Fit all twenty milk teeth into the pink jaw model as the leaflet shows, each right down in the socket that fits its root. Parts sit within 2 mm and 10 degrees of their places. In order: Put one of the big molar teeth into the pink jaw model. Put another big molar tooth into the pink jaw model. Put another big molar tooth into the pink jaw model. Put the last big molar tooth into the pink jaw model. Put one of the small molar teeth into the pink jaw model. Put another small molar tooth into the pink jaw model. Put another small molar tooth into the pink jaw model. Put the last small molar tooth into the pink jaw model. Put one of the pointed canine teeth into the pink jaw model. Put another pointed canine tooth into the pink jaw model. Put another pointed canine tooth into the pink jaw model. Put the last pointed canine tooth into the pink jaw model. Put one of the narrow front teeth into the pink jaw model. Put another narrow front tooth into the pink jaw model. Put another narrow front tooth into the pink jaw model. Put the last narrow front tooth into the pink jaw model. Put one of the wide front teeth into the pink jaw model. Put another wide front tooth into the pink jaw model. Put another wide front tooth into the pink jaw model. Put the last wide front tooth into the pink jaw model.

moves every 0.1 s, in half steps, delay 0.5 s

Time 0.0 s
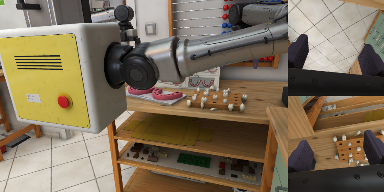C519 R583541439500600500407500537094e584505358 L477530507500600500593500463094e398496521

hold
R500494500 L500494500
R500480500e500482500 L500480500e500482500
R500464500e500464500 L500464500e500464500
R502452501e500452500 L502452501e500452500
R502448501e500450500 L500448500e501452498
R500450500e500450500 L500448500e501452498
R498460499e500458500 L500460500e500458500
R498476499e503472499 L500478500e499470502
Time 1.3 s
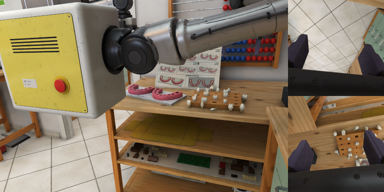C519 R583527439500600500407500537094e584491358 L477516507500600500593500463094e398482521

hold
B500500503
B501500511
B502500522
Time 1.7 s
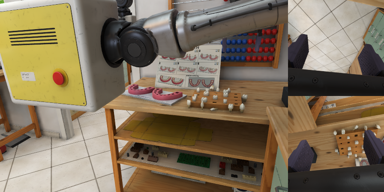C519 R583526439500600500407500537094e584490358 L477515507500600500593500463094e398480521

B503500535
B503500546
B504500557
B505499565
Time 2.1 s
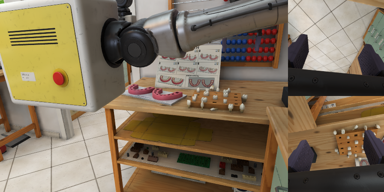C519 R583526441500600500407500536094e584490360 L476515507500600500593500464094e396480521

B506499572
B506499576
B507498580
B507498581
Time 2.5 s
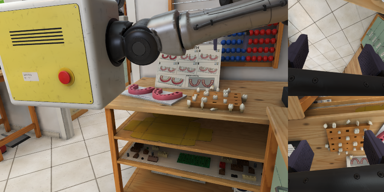C519 R577526460500600500403500524094e589490379 L463515512500600500597500476094e382480516

B506498580
B505498577
B505497573
B505497566
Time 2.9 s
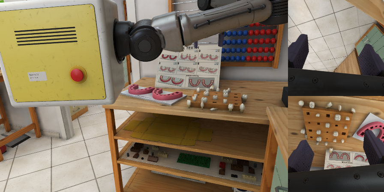C519 R563526491500600500400500503094e591490415 L439515517500600500600500498094e360480503

B504498558
B503498548
B502498538
B501499526
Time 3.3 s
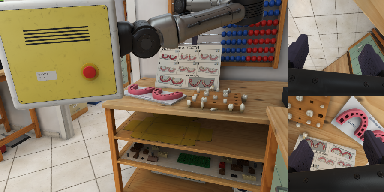C519 R541526518500600500402500480094e586490451 L415515517500600500598500520094e341480485

B501500513
hold
hold
hold
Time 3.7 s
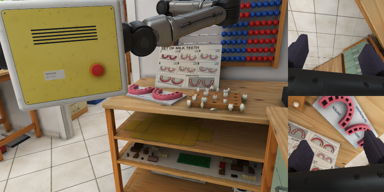C519 R525526533500600500406500466094e579490473 L400515513500600500594500534094e331480471

hold
hold
R509498494500512500460
R522496485500528500460e508488474
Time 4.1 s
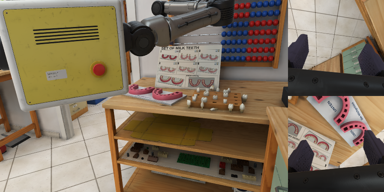C519 R522526535500600500407500464094e578490476 L398515512500600500593500536094e330480469

R541496474500552500460e510448442
R559500462500574500500e507418413
R571506454500590500460
R578516451500600500460
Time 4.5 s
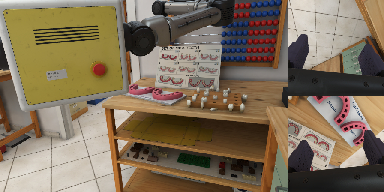C519 R522526535500600500406500467094e578490476 L398515513500600500593500536094e330480469

R579542449500602500467
R579570449500602500500
R579592449500602500500
R579602449500604500500
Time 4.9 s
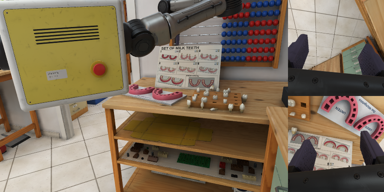C519 R533526528500600500401500515074e579477460 L398515512500600500593500536094e330480469

R580608447500604500500
R579608449500602500500
R575606451498596499500
R566598458498586499500
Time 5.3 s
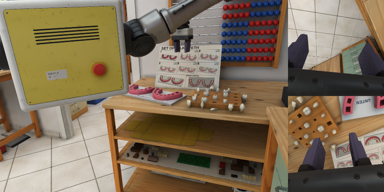C519 R550539517500600500437500578041e577467444 L398515512500600500593500536094e330480469

R547574469500564500500
R530548479501540498500
R515522491501518498500
hold
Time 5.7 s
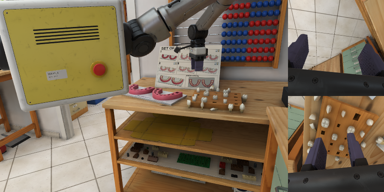C519 R566561506500600500506500600041e576465442 L398515512500600500593500536094e330480469

hold
hold
R495510497
R490526493
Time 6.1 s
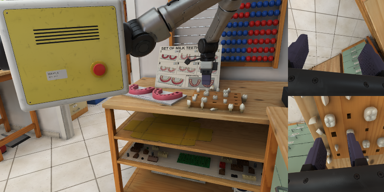C519 R573573501500600500538500592041e577467445 L398515512500600500593500536094e330480469

R482554491
R482572488
R487566491e512540532
R493546496500498500500
R498522499
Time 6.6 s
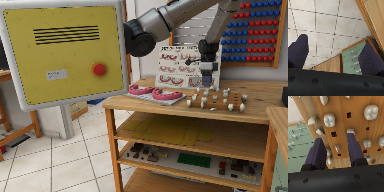C519 R573574501500600500538500592041e578468446 L398515512500600500593500536094e330480469

hold
R500500500
hold
R500502500
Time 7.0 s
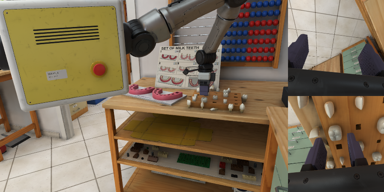C519 R570587499500600500538500593041e580475453 L398515512500600500593500536094e330480469

R500510500
R500520500
R500524500
R503522499
R503518499
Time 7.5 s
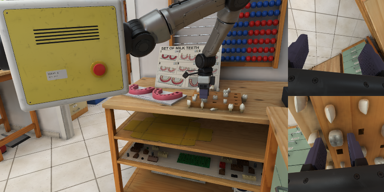C519 R570589499500600500537500593041e580476453 L398515512500600500593500536094e330480469

R500510500
R500504500
hold
R500500500500502500478
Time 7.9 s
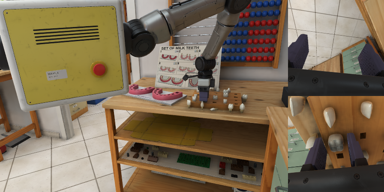C519 R570593499500600500537500593041e581479456 L398515512500600500593500536094e330480469

hold
R500502500
R500502500
hold
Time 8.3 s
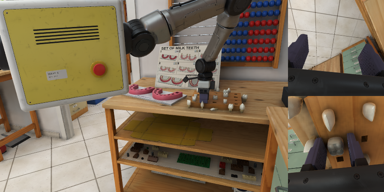C519 R570595499500600500537500593041e581480456 L398515512500600500593500536094e330480469

hold
hold
R500500500500500500492
hold
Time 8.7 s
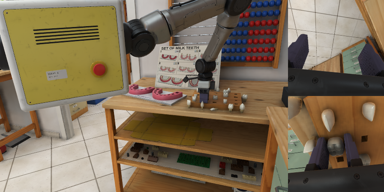C519 R570595499500600500538500593026e581480457 L398515512500600500593500536094e330480469

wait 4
R500478500
R500454500
R500432500
R499430502500498500500
R488452511500492500500
R473480526500482500500
R447498551499464502500
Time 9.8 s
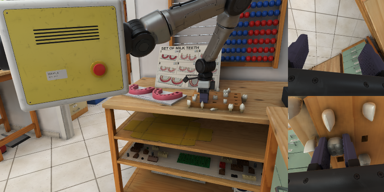C519 R570592499500600500538500593026e580477454 L398515512500600500593500536094e330480469

R424500575500448500500
R408500593500436500500e512570561
R399500599500430500500
R398502600500430500500
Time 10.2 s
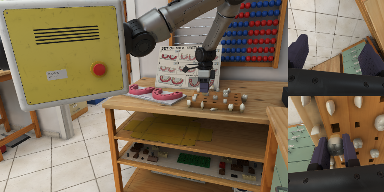C519 R568581500500600501534499594026e578471451 L398515512500600500593500536094e330480469

R396502599500430500500
R397508602502430501500
R398512600502430501500
R402516594500434500500
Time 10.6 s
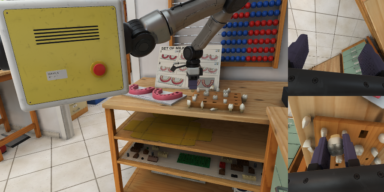C519 R552581517500600500496500600026e581484463 L398515512500600500593500536094e330480469

R412518583501440498500e441618578
R435516562503456499500e449576560
R459510540502472501500
R483506518500486500500
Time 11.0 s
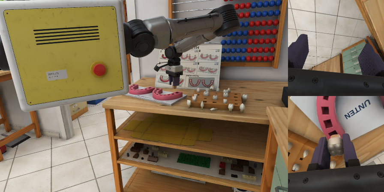C519 R531582538500600500447500585026e578511480 L398515512500600500593500536094e330480469

R497502505
hold
hold
hold
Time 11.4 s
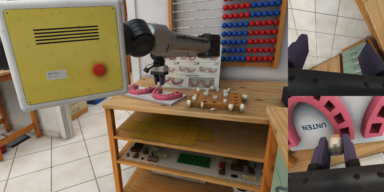C519 R515585554500600500419500559026e568529493 L398515513500600500593500536094e330480469

hold
R501500498
R503500499
hold
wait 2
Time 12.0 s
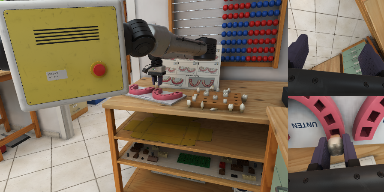C519 R514585555500600500417500556026e567530494 L398515512500600500593500536094e330480469

R498510499
R498520499
R499524497499500502500
R499524497
R500522500
R500518500
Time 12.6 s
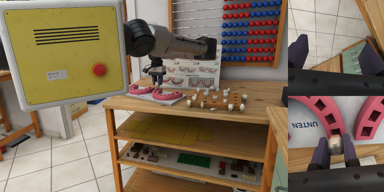C519 R514585555500600500417500556026e567530494 L398515512500600500593500536094e330480469

hold
R500502500
hold
hold
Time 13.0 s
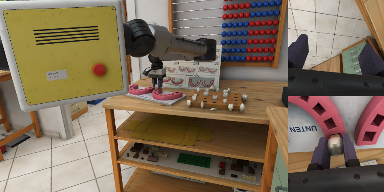C519 R514590554499600499417500556026e567531494 L398515512500600500593500536094e330480469

R500500500500500500510
hold
hold
hold
hold
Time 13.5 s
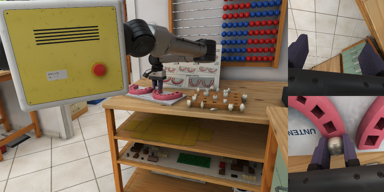C519 R514592555499600499417500556026e567532494 L398515512500600500593500536094e330480469

hold
R500488500
R500468500
R502440501500502500500
R506414499
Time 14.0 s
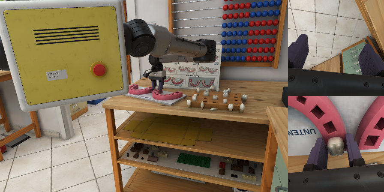C519 R514592554499600499417500556036e567532494 L398515512500600500593500536094e330480469

R523416494498510499505
R550444485500522500500
R583474473500534500500
R611492463500544500500
R627498459498552499500
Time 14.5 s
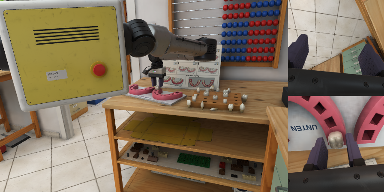C519 R514583554499600499418500557036e568528493 L398515512500600500593500536094e330480469

R632500460500556500500
R632500460500556500500
R632500460500554500500e512420441
R633500458500554500500e508438448
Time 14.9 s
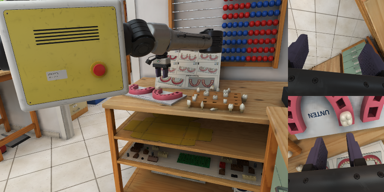C519 R527573550499600500429500570041e576514483 L398515512500600500593500536094e330480469

R633502458500556500500
R633516458498556499500
R632534460499554497500
R626552461501552498500
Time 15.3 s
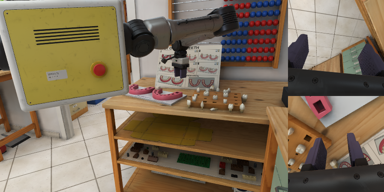C519 R554573542499600500462500593041e581494470 L398515512500600500593500536094e330480469

R618564463501550498500
R596562470500540500500
R565544481498528499500
R534526489498514499500
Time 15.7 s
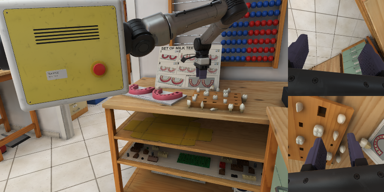C519 R582575533499600500501500600041e582487463 L398515512500600500593500536094e330480469

R512512496501506498500
hold
hold
hold
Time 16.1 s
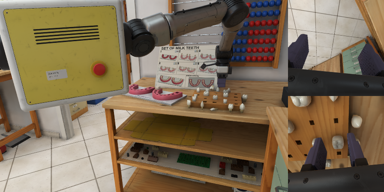C519 R604587525499600500533500594041e582492464 L398515512500600500593500536094e330480469

hold
hold
R497500501
hold
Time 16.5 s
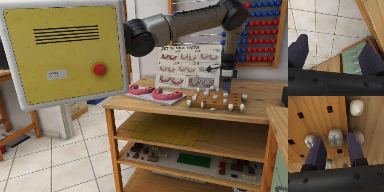C519 R607589524500600500538500593041e582493465 L398515512500600500593500536094e330480469

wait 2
R503510499
R503520499499500502500
R500526500
R500522500
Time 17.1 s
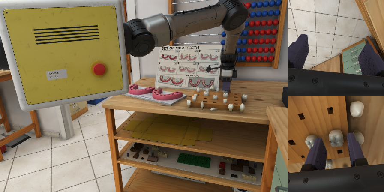C519 R607589525500600500538500593041e582493465 L398515512500600500593500536094e330480469

R500516500
R500510500
hold
hold
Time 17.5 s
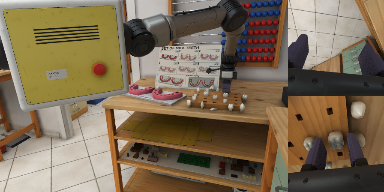C519 R607592524499600500537500593041e582495466 L398515512500600500593500536094e330480469

R500500500500500500478
hold
hold
hold
